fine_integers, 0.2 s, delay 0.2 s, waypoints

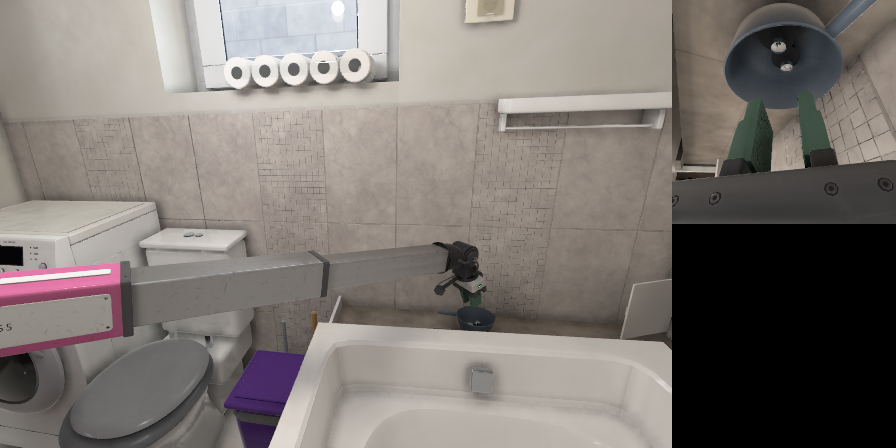R 933 870 131, 24 20 -95, -58 81 2, 25. Camera 728 -230 754, -20 93 -31, 98 20 -4
93295,86992,13093,-8677,27093,1708,2460

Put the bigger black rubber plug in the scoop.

93054,86612,18031,-8678,27094,1711,9400
